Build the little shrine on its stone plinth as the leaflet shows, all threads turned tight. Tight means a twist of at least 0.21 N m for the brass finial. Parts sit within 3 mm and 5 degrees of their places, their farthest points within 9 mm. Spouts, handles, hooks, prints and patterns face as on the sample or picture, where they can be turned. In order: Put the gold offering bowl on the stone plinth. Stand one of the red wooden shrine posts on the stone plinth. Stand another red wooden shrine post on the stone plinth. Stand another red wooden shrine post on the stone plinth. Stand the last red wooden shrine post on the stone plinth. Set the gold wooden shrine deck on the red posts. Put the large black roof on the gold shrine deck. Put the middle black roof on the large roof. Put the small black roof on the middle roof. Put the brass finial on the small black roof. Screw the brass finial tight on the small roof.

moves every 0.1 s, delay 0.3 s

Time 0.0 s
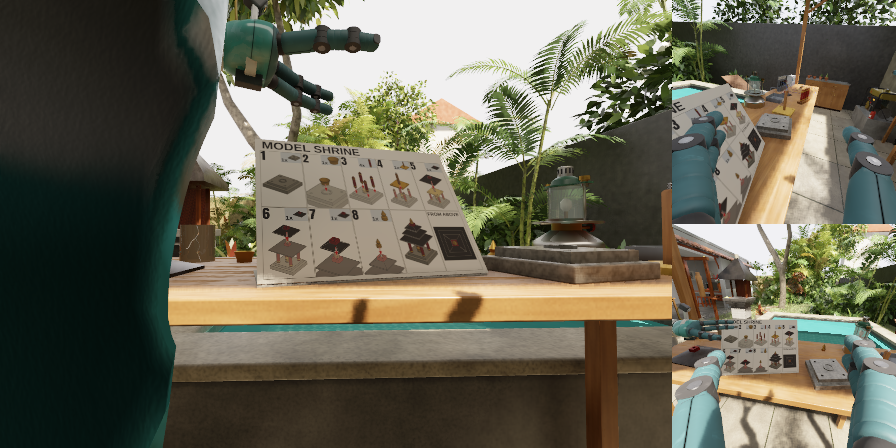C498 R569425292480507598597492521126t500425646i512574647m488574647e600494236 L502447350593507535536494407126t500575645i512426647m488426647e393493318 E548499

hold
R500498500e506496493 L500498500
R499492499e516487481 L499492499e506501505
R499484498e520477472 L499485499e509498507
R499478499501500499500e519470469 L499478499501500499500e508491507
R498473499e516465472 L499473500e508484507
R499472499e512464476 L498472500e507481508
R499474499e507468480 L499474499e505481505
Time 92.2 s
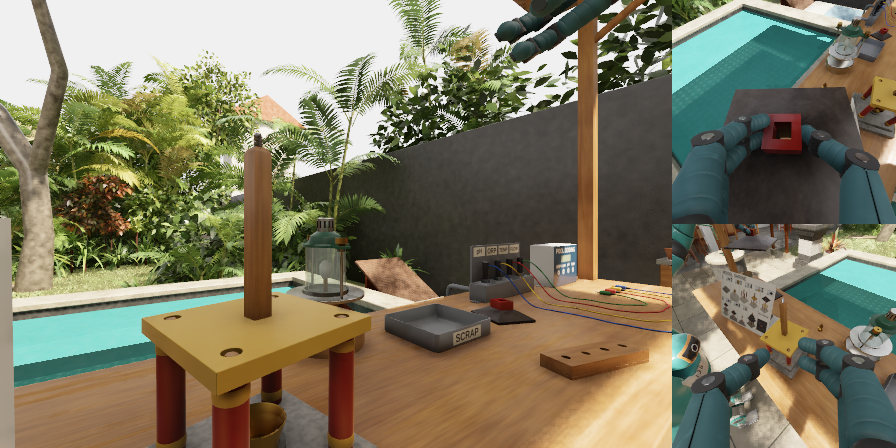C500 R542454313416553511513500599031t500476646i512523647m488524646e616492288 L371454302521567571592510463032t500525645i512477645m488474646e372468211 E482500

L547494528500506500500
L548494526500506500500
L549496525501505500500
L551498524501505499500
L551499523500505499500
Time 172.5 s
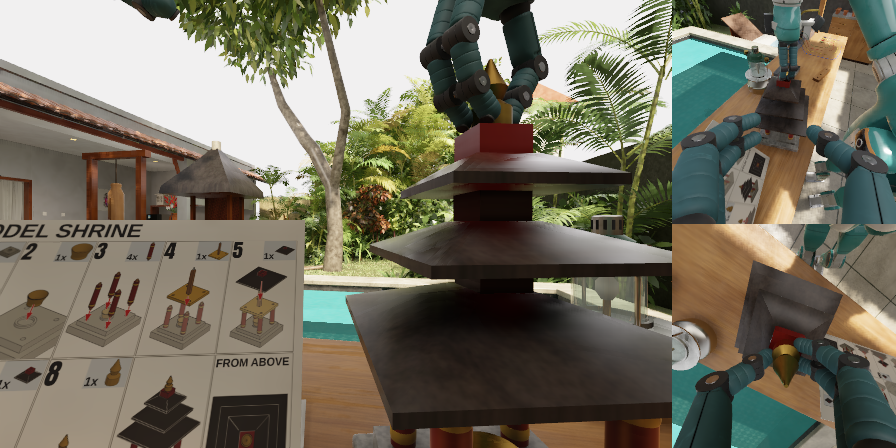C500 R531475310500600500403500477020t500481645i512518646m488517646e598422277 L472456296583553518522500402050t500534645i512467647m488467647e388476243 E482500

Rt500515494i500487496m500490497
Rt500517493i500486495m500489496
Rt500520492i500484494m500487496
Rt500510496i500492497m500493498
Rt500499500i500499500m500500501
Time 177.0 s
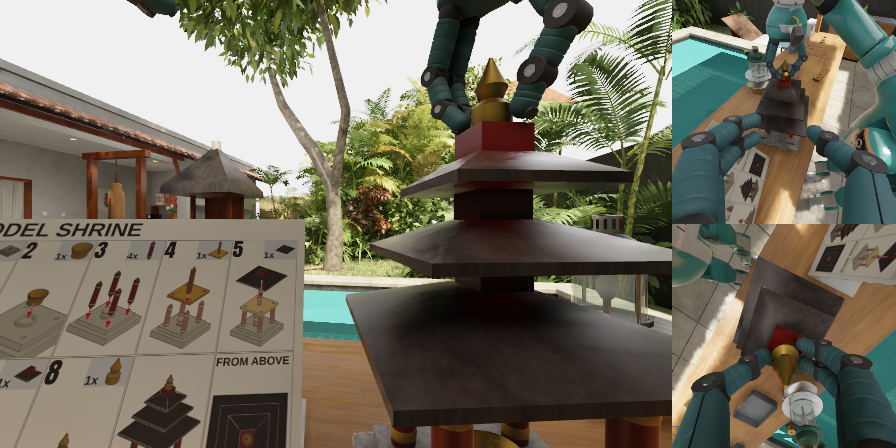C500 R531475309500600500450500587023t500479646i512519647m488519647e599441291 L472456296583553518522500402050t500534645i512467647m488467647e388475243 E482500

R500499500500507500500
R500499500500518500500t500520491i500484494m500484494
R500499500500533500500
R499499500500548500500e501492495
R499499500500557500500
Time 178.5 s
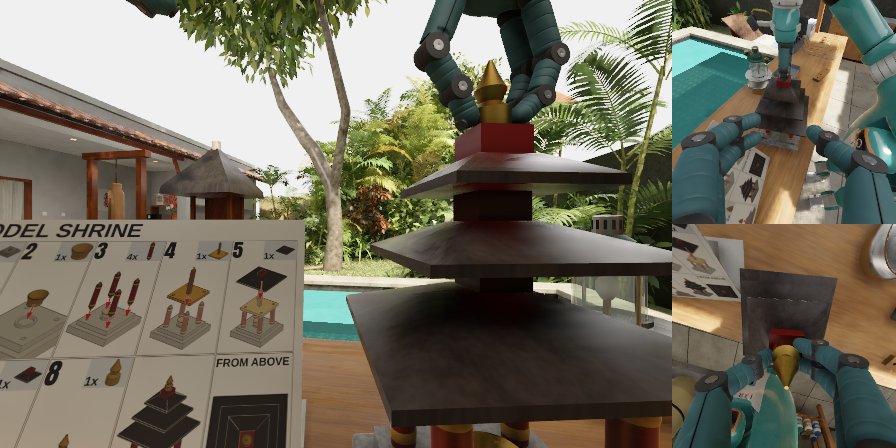C500 R530475310500600500600500497020t500481644i512518646m488518646e599433285 L472456296583553518522500402050t500534645i512467647m488467647e388475243 E482500

R501503501500561500500
R501503500500561499500e500490493
R501504500500561499500
R501504500500560499500
R502504500500559499500
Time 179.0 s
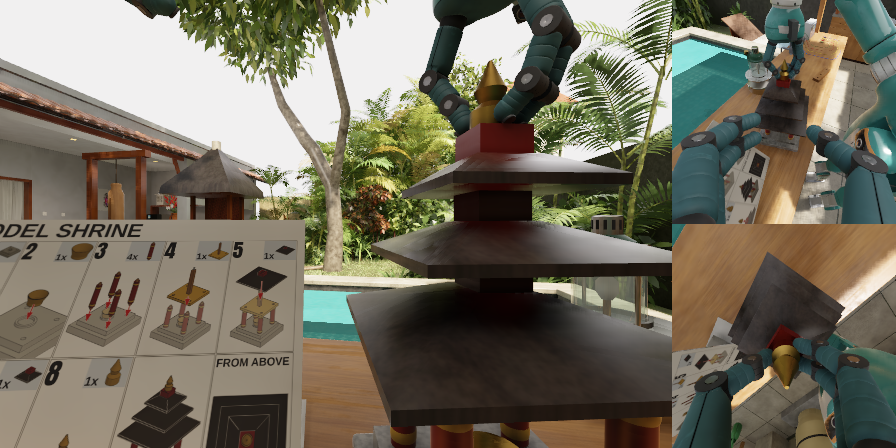C500 R531475310500600500541500409020t500481644i512517646m488518646e599429283 L472456296583553518522500402050t500534645i512467647m488467647e388476243 E482500

R501504499501560499500e500492494
R501504499501561499500e499491492 Le500498498
R502505499500561499500i500486495m500485495e499492493
R502506500499562499500e497493495
R502506498499555499500e500494494
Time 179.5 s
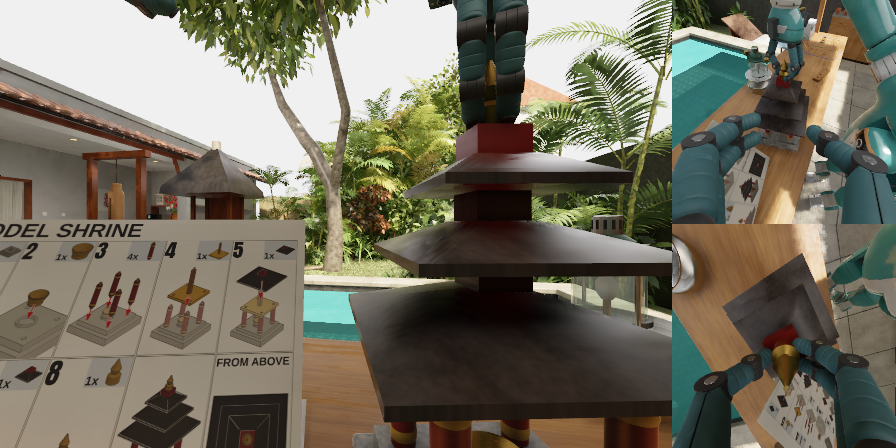C500 R531476310500600501429500429021t500479645i512517645m488517645e599425279 L472456296583553518522500402050t500534645i512467647m488467647e388476242 E482500

R503507495499544499500e500494494
R503507494499529499500
R501507496499514499500
Rt500510496i500488498m500498500
Rt500506499
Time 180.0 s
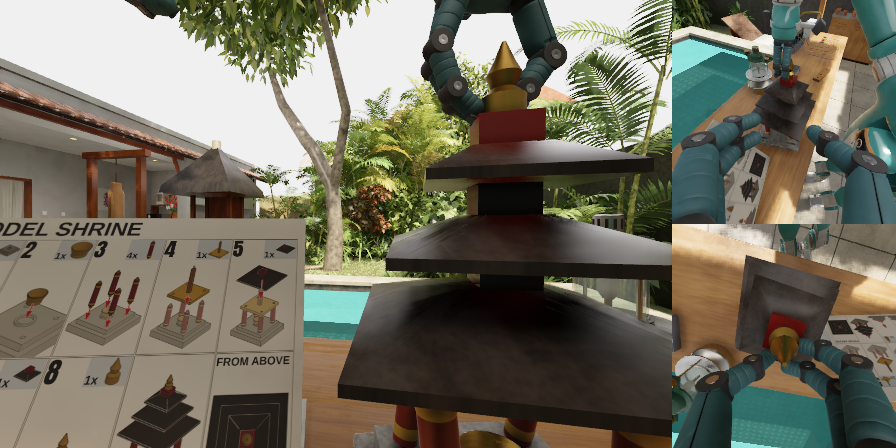C500 R531475310499600501400499503005t500487642i512515643m488503640e598420276 L472456296583553518522500402050t500534645i512467647m488467647e388475243 E482500

Rt500502500i500496501m500498500
Rt500502500i500496501m500497500 E491504
Rt500503500i500495500 E468515
E438528
Rt500504499i500494500m500496499 E417538
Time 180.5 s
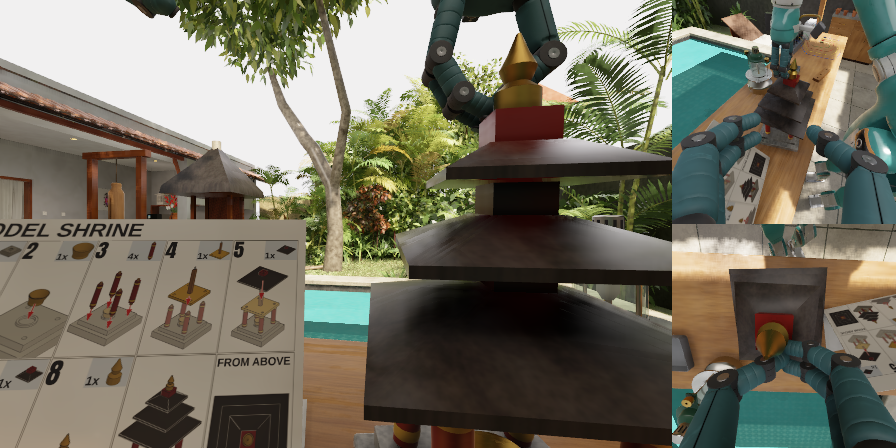C500 R531475310499600501401499511000t500497639i512506641m488505642e598420276 L472456296583553518522500402050t500534645i512467647m488467647e388475243 E482500

Rm500495499 E416538
Rt500505498i500493499 E438528
R504506499
Ri500493499m500495498
Rt500506498m500494498
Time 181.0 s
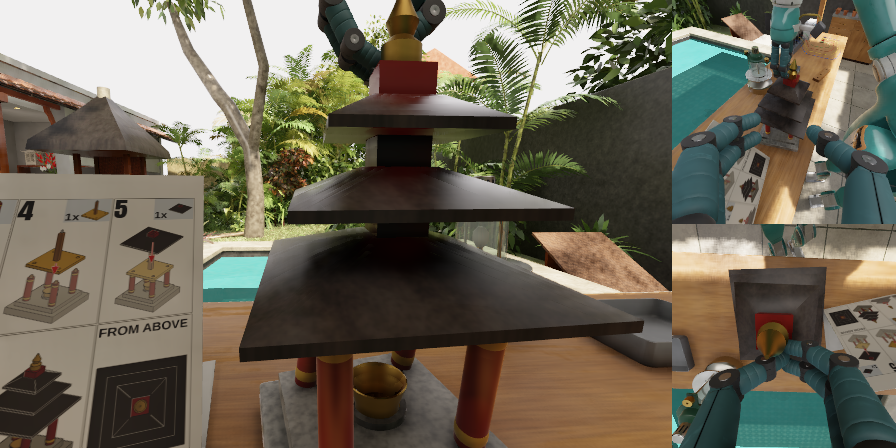C508 R502471315499600500403499477000t500497640i512506643m488504643e576417305 L451453282572553545553500415050t500534645i512467647m488467647e390472204 E463509

hold
Rt500506497i500492498
hold
Ri500491498
Rt500501498i500496499m500499499
Rt500487502i500509502m500512502
Rt500480504i500520503m500524503
R503506500t500474505i500519504m500523503
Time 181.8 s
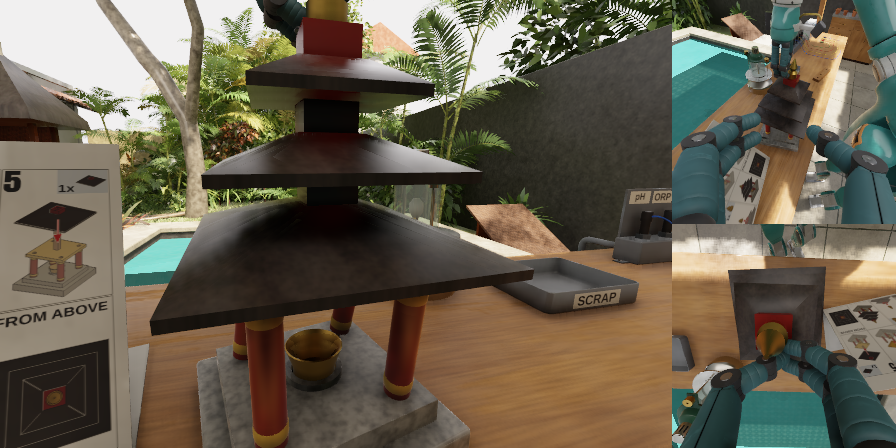C511 R495470315499600500405499469000t500497641i512505643m488504644e570416311 L447452278568553550560500420050t500534645i512467647m488467647e392471195 E458511

Rt500472505i500523504m500517502
Rt500475503i500520502m500508500
Rt500478503i500508501m500503500
Rt500482503i500501500
R501501501t500502501i500497500
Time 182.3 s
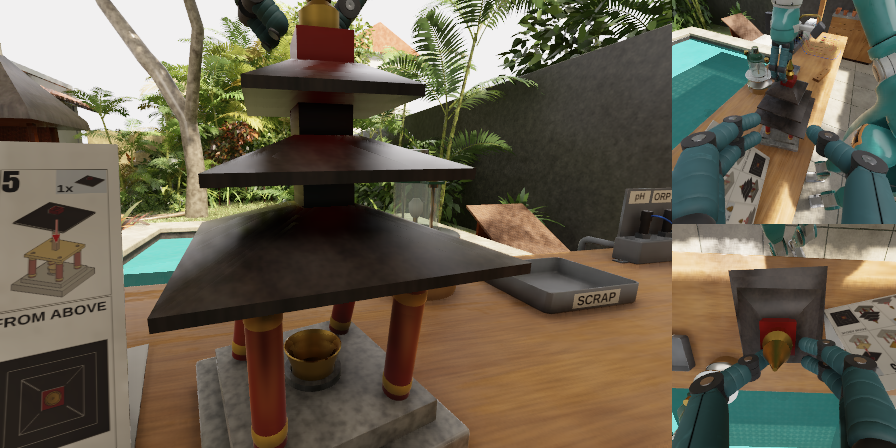C511 R495471315500600500405500469046t500468645i512532647m488530647e569416311 L447452278568553550560500420050t500534645i512467647m488467647e392471195 E458511

R499499501t500509500
R498498501t500510499
R498498501
R498499501
R498499501t500502500
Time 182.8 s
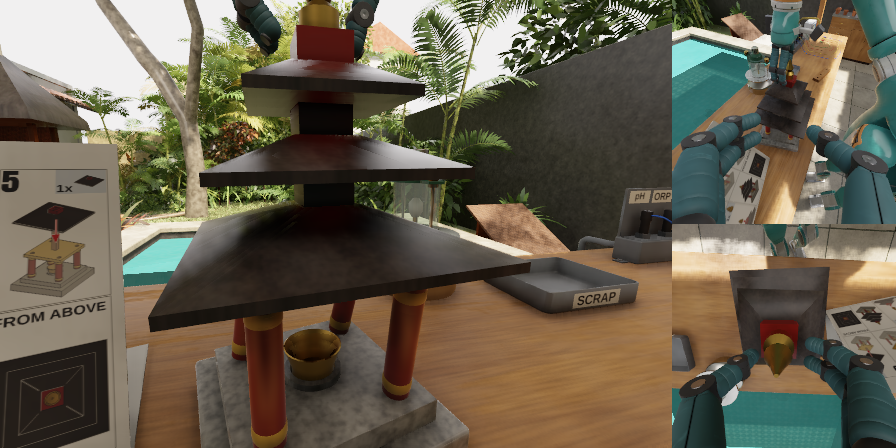C511 R495471315500600500405500469047t500467646i512531647m488530647e569416311 L447452278568553550560500420050t500534645i512467647m488467647e392471195 E458511

R498499501t500502500
R499499501t500502500
R499499501t500502500
hold
Rt500500499
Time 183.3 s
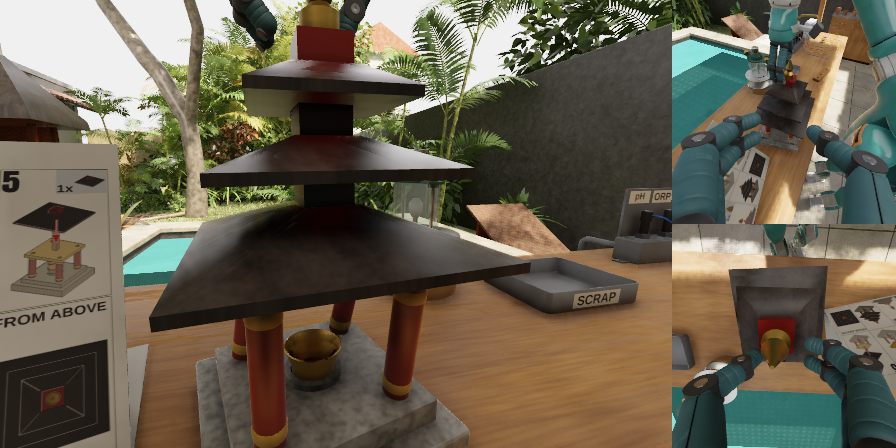C511 R494471316500600500405500468045t500469646i512531647m488530647e569416311 L447452278568553550560500420050t500534645i512467647m488467647e392471195 E458511

Rt500499500
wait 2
R500501500500499500500
R500500499500498500500
R500500498500494500500
R500500498500489500500
R501500497499485500500
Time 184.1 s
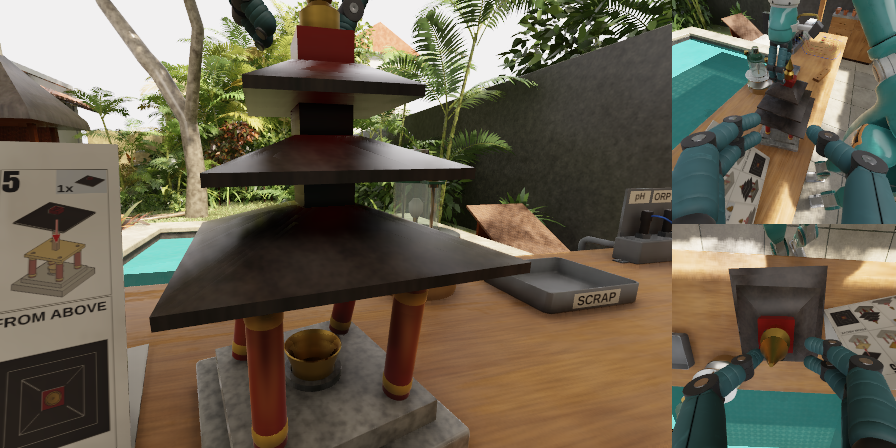C511 R494470316500600500406500467045t500469645i512531647m488530647e568416311 L447452278568553550560500420050t500534645i512467647m488467647e392471195 E458511

R501500496499483500500
R501501496500482500500
R501500497500481500500
R502500497500481500500
R502500497500482500500
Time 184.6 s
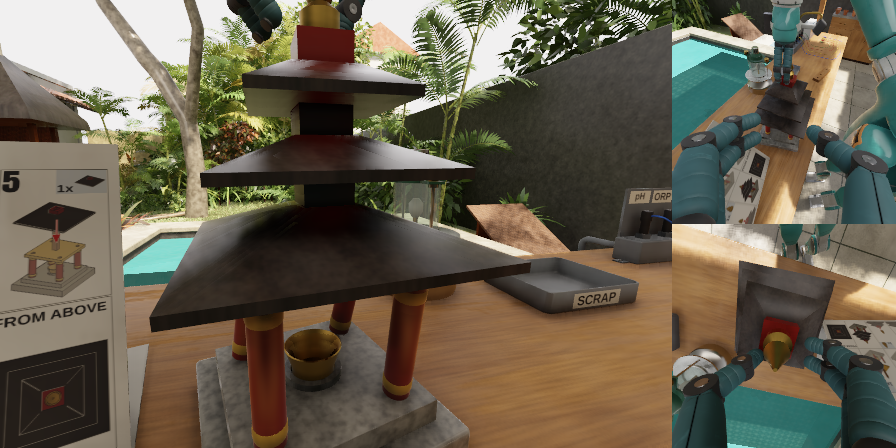C511 R494470314500600500420500440045t500469646i512531647m488530647e569417312 L447452278568553550560500420050t500534645i512467647m488467647e392471195 E458511

R503500498500482500500
R503500498499481500500
R503500499499481500500
R502500499500482500500e503502501
R503500499500482500500
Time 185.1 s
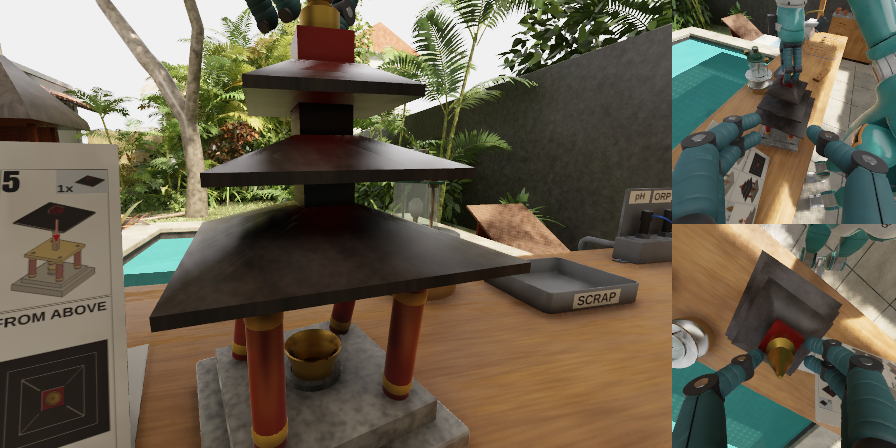C511 R496470312500600500442500418045t500469646i512531647m488530647e570419313 L447452278568553550560500420050t500534645i512467647m488467647e392471195 E458511

R503500499500482500500
R503500500500485500500
R502500501500488500500
R501500501500492500500
R500500500500496500500
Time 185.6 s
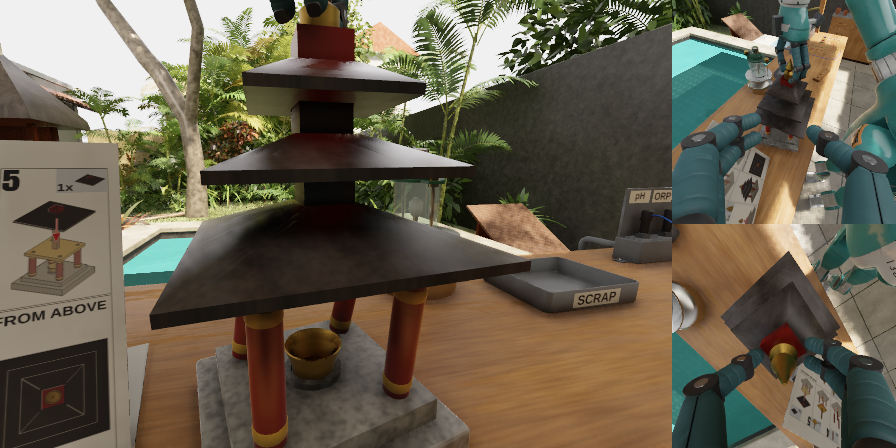C511 R497470312500600500474500403045t500469646i512531647m488530647e571420314 L447452278568553550560500420050t500534645i512467647m488467647e392471195 E458511

hold
hold
Rt500504500i500495500m500495500
Rt500512500i500488500m500488500
Rt500512500i500487500m500488500
Rt500511500i500488500m500489500
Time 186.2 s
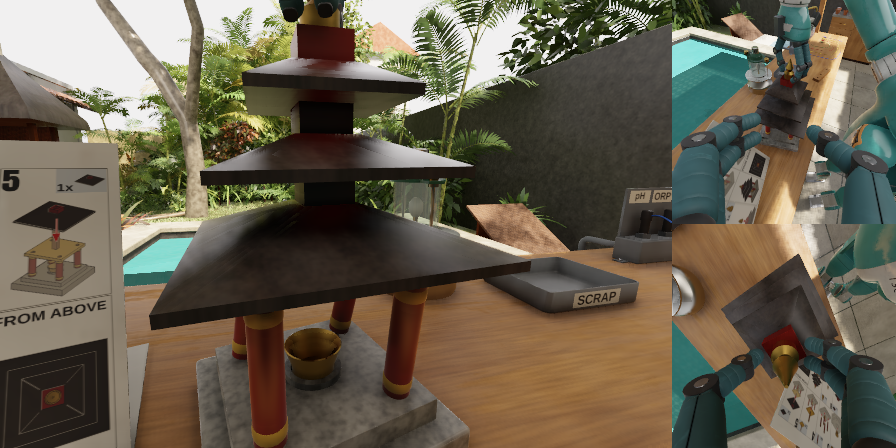C511 R497470312500600500479500402043t500470646i512530647m488529647e571421315 L447452278568553550560500420050t500534645i512467647m488467647e392471195 E458511

Rt500506498i500495498m500495498
Rt500513494i500492496m500490496
Rt500521490i500487494m500484493
hold
Rt500522490i500486495m500484494
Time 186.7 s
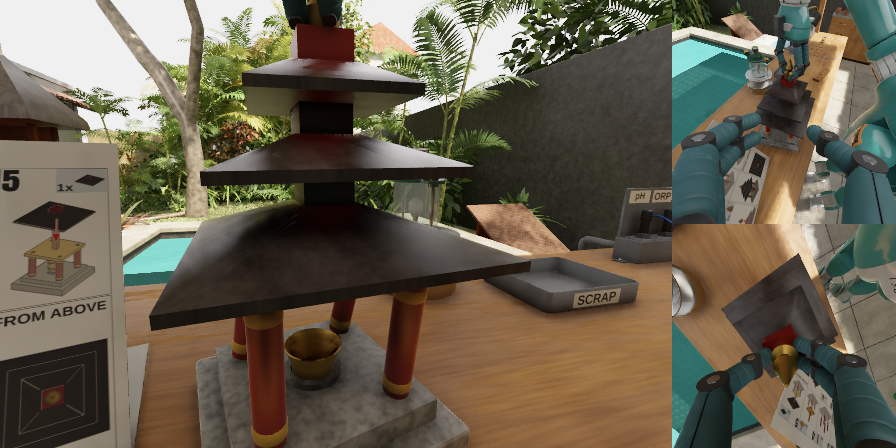C511 R497470312500600500479500402022t500479646i512518646m488519647e571421315 L447452278568553550560500420050t500534645i512467647m488467647e392471195 E458511

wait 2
R500500500499500500500i500487495
R500500500499499500500
R500500500499498500500
R499500501499497500500
R498500502499497500500
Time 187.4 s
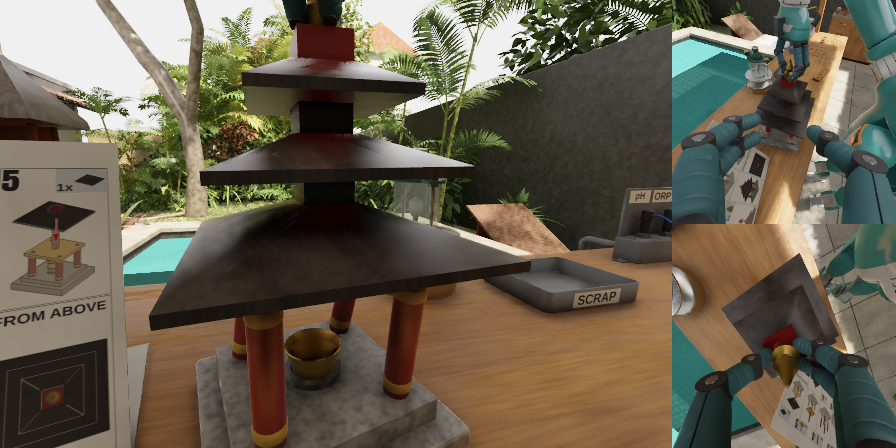C511 R497470312500600500481500402021t500480645i512517646m488518646e571421315 L447452278568553550560500420050t500534645i512467647m488467647e392471195 E458511

R498501502499496501500
R497501503499495501500
R497501503499495500500
R497501503499496500500
R498501503499496500500e498498499
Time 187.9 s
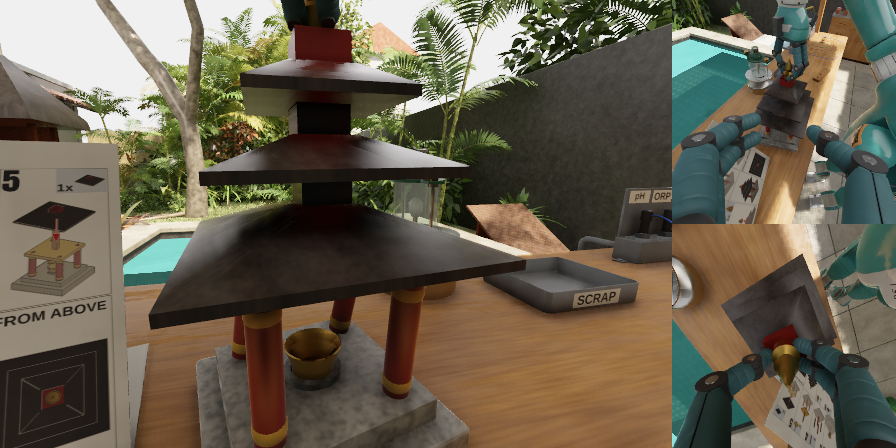C511 R497470313499600499487499401020t500481645i512518646m488518646e571422315 L447452278568553550560500420050t500534645i512467647m488467647e392471195 E458511

R498502503499495500500
R498502502499495500500
R498502502499496500500
R498502502499496500500
hold
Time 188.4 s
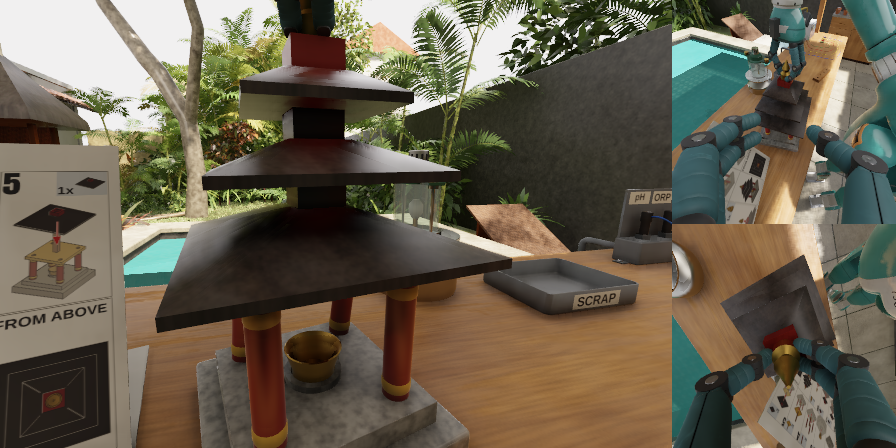C511 R495471314500600498496498400020t500481644i512518646m488518646e569422315 L447452278568553550560500420050t500534645i512467647m488467647e392471195 E458511

hold
R500502500500499500500
hold
hold
hold
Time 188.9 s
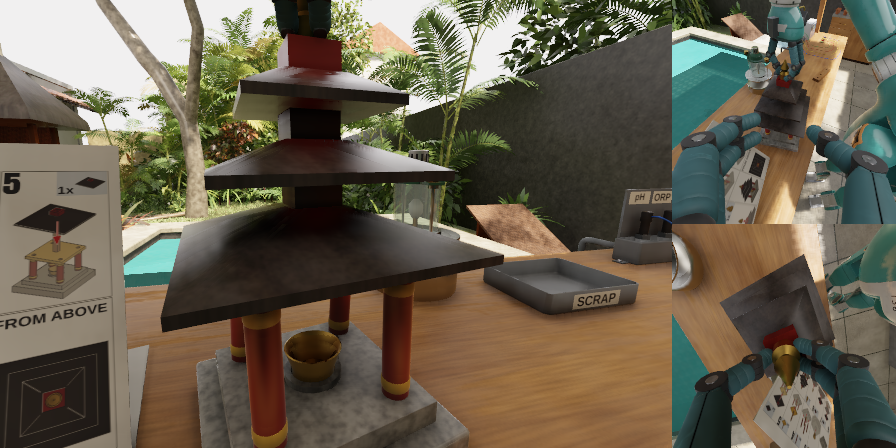C511 R495471315499600498499498400020t500481644i512518646m488518646e569422316 L447452278568553550560500420050t500534645i512467647m488467647e392471195 E458511

R501502500500498500500t500515494i500489496m500488496
R501502500500496500500t500505498i500496499m500496499
R500501500499495500500t500499500i500501500m500501500
R500501500499496499500t500498500i500502500m500502500
R500501500500497499500t500498500i500502500m500502500
R500500500m500502500
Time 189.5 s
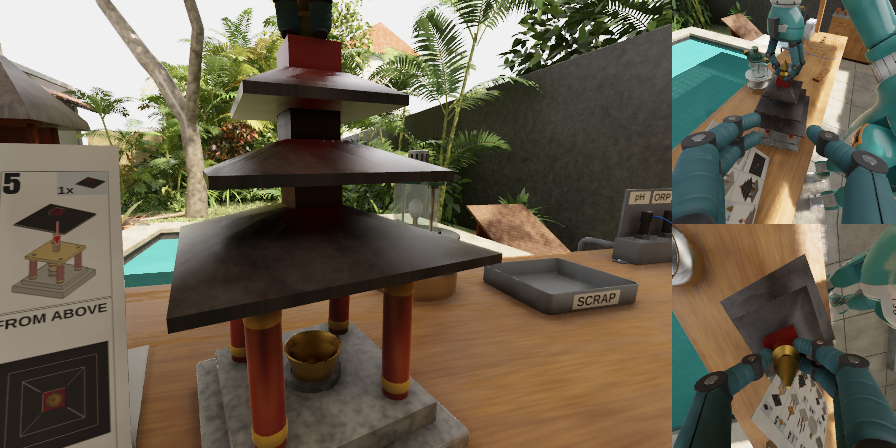C511 R495471315499600497505497400023t500479645i512519646m488519646e569423316 L447452278568553550560500420050t500534645i512467647m488467647e392471195 E458511

Rt500497500i500503500m500504500
Rt500498500i500503500m500504500
Rt500499500
Rm500501500
hold
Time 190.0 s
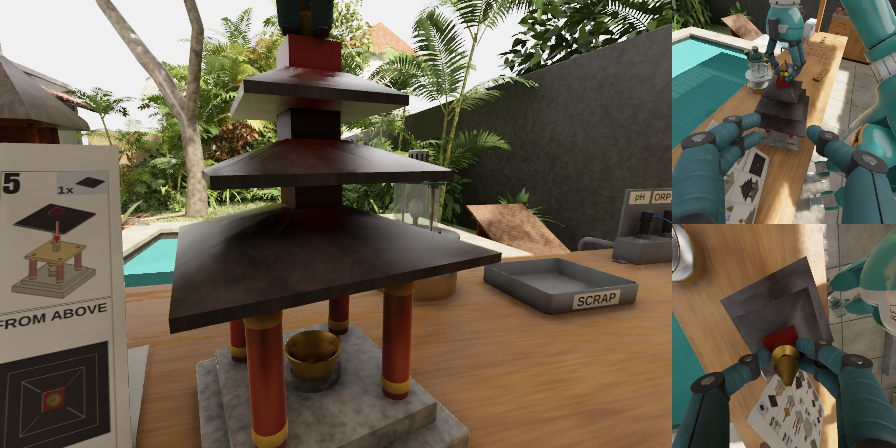C511 R495471315500600497506497400030t500476645i512522646m488523646e569423316 L447452278568553550560500420050t500534645i512467647m488467647e392471195 E458511

R501500500i500501500
Rt500499500m500501500
R501499500501500500500i500501500
R501499500502500500500t500498501
R501499499502500500500i500501501
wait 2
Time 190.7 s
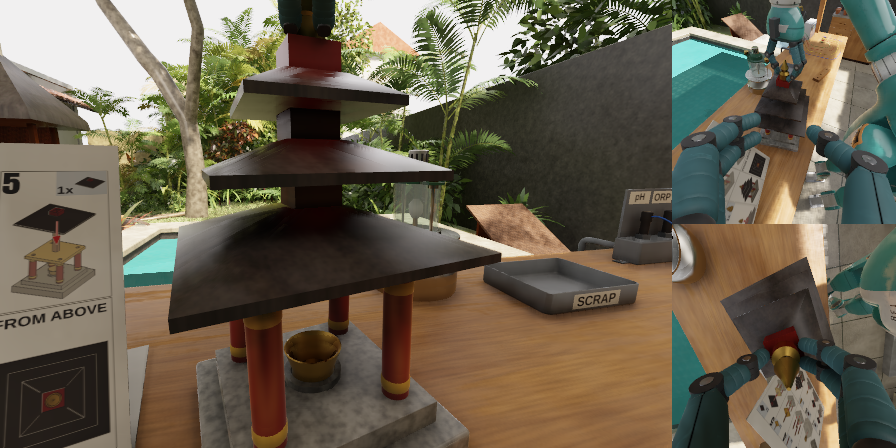C511 R495471315500600499506499400032t500475645i512524646m488524646e569422316 L447452278568553550560500420050t500534645i512467647m488467647e392471195 E458511

Rt500504500i500496500m500497501
Rt500511500i500494500m500489501
Rt500505500i500494500m500490500
Rt500505500i500494500m500494500
Rt500500499i500494500m500499499
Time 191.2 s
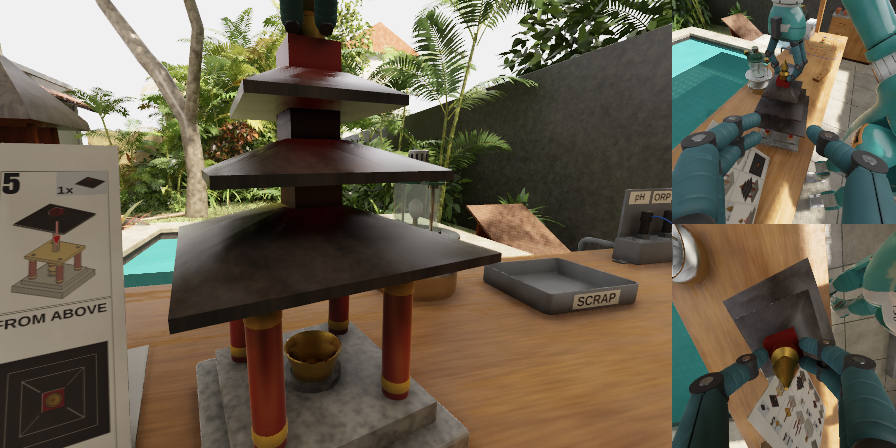C511 R495471315500600500506500400030t500476646i512523647m488523647e569422316 L447452278568553550560500420050t500534645i512467647m488467647e392471195 E458511

Rt500510497i500495498m500492497
Rt500518493i500491496m500486495
Rt500519493i500490496m500485495
Rt500517493i500490496
R500500500
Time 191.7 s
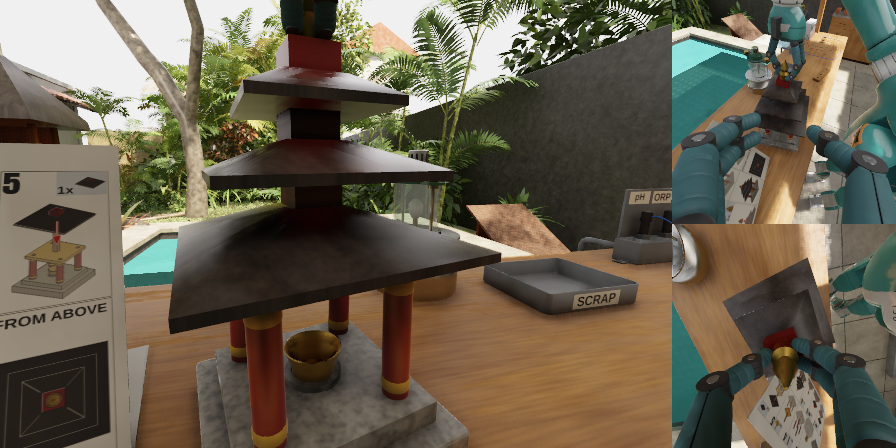C511 R495471315500600500506500400019t500481645i512516646m488519647e569422316 L447452278568553550560500420050t500534645i512467647m488467647e392471195 E458511

Rt500512495i500493497m500488496
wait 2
Rt500513495m500487496
R500501500
R500502500500501500500
R500504500500503500500
R500504500500508500500t500515494i500491497m500485495
R501504500500512499500t500517493i500489496m500484494
R501505500500513499500t500519492i500488495m500482493
R500504500500513499500
R501504501500510500500m500481493
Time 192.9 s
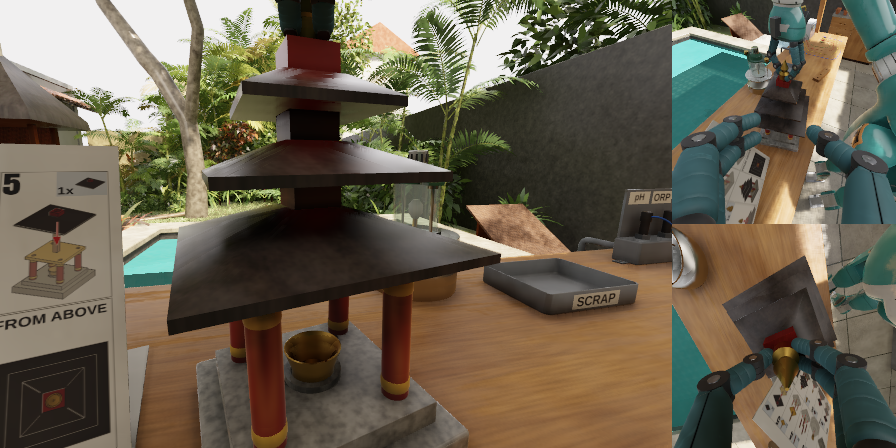C511 R495471315500600500494500400019t500482645i512515646m488519647e570422315 L447452278568553550560500420050t500534645i512467647m488467647e392471195 E458511

R501504501500506500500t500519492
Rm500480493
Rt500520492
R500504501500502499500
hold
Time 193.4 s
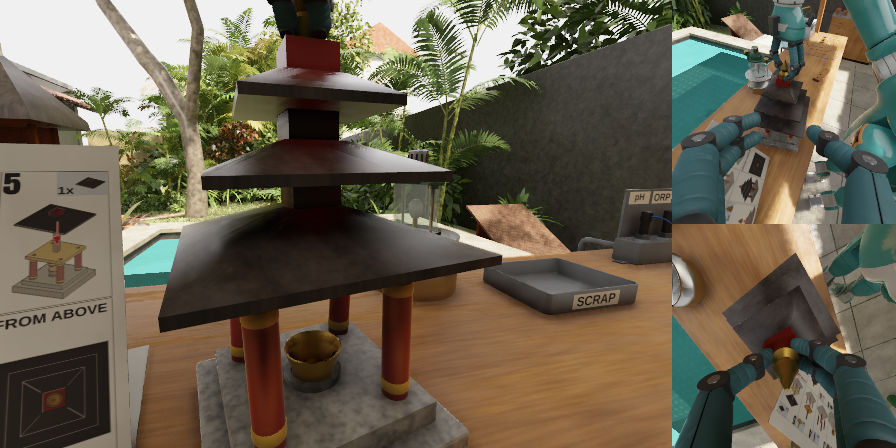C511 R495471315499600500484500401018t500482645i512515646m488519647e570422315 L447452278568553550560500420050t500534645i512467647m488467647e392471195 E458511

hold
hold
R500504501499500499500
R500504501499498499500
R501504501500496499500
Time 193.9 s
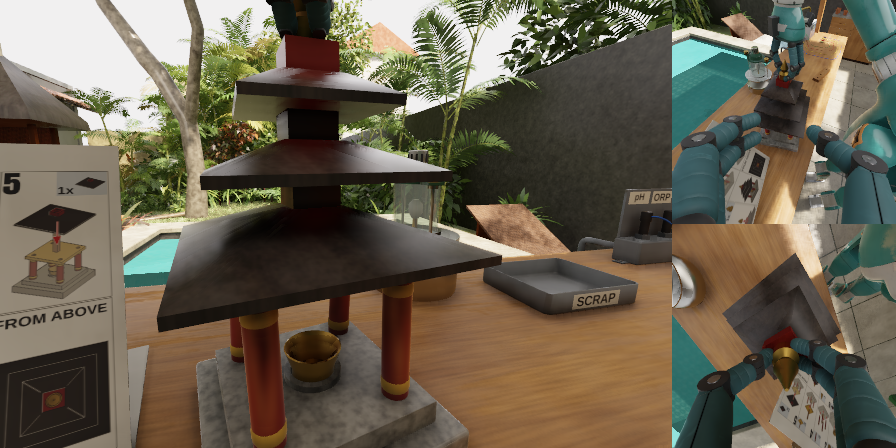C511 R495471315499600500483500401018t500482645i512515646m488519647e570422315 L447452278568553550560500420050t500534645i512467647m488467647e392471195 E458511

R501504501500493500500
R501503501500491500500
R501503501500490499500
R501502502500490499500
R500502502500492500500
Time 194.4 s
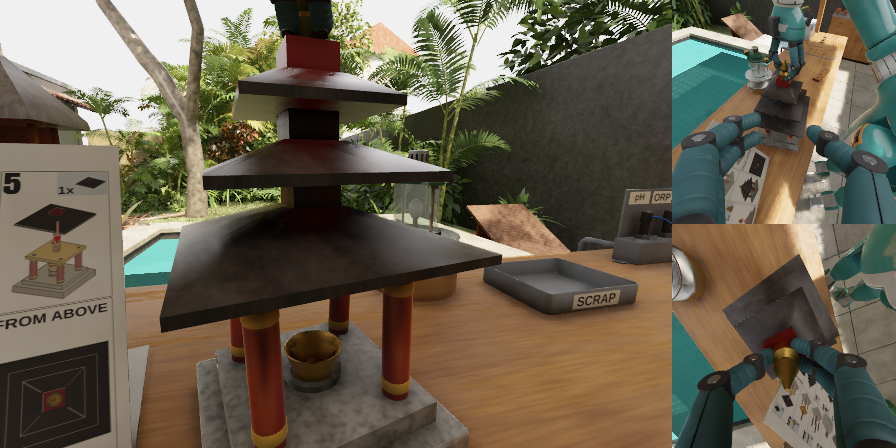C511 R495471315499600500495500400018t500482645i512516646m488519647e570422316 L447452278568553550560500420050t500534645i512467647m488467647e392471195 E458511

R500502501500494500500
R501502501500496499500
R501502501500497499500
hold
hold
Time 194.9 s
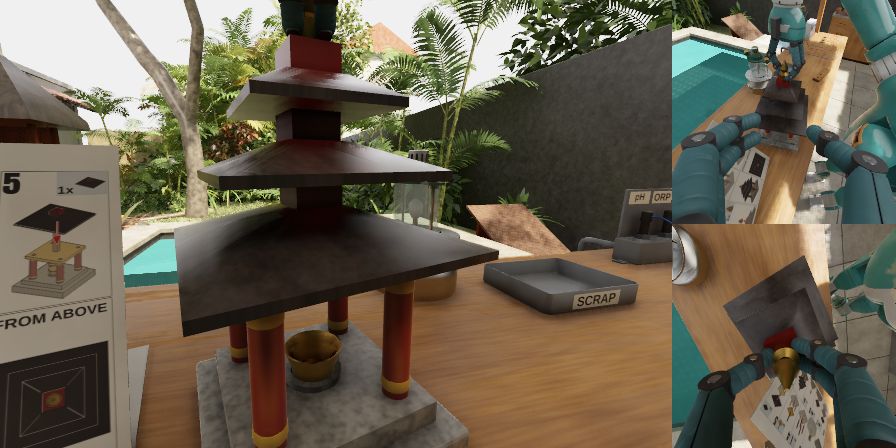C511 R495471315500600500505500400018t500482645i512516646m488519647e569423316 L447452278568553550560500420050t500534645i512467647m488467647e392471195 E458511

R500502500500500500500
R500501500500501500500
R500501501500502500500
R500501501500502500500
R500500500500502500500
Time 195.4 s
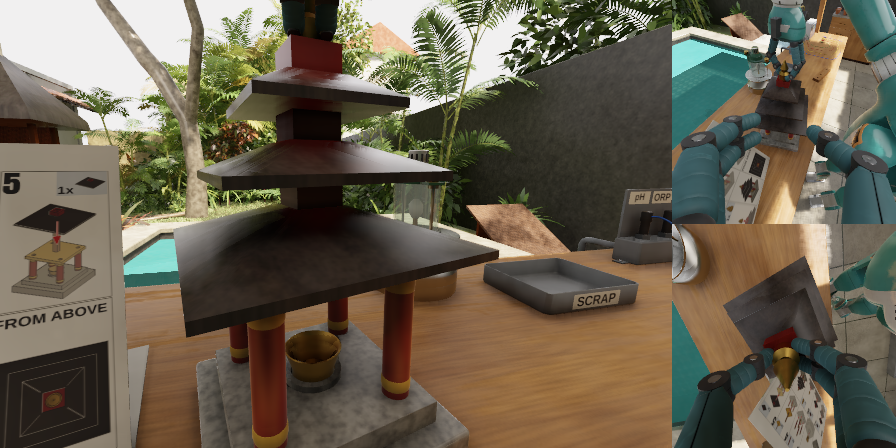C511 R495471315500600500505500400019t500482645i512516646m488519647e570423316 L447452278568553550560500420050t500534645i512467647m488467647e392471195 E458511

Rt500514494i500491497m500485495
R500500501500501499500t500505498i500497499m500495498
Rt500499500i500501500m500501500
R500500500500500500500t500498500i500502500m500502500
Rt500497500i500503500m500503500
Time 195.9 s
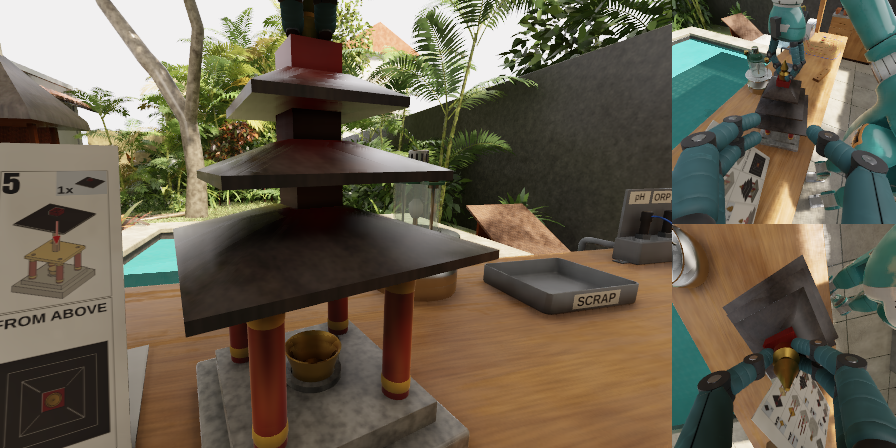C511 R495471315500600500502500400019t500482645i512516646m488520647e569423316 L447452278568553550560500420050t500534645i512467647m488467647e392471195 E458511

Rt500496500i500504500m500504500
Rt500490500i500510500m500508500
R500501500t500492500m500506500
hold
hold
